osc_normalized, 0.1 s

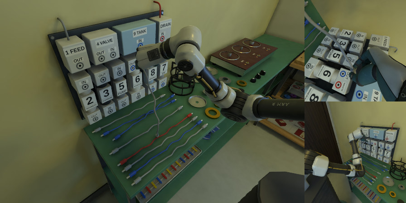R 548 -448 1142, 44 -66 -60, 80 59 -6, 3, tips 16 34 124, 16 58 125, 7 45 63, -10 43 56, -22 42 51. Base. Camera 388 119 1481, 15 -73 -67, -98 -21 1

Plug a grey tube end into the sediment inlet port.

[0.114, 0.127, -0.053, 0.097, -0.040, 0.082, 1.00, 0.000, 0.000, 0.000, 0.000, 0.000, 0.000, 0.000, 0.000, 0.000, 0.000, 0.000, 0.000, 0.000, 0.000, 0.000, 0.000, 0.000, 0.000]
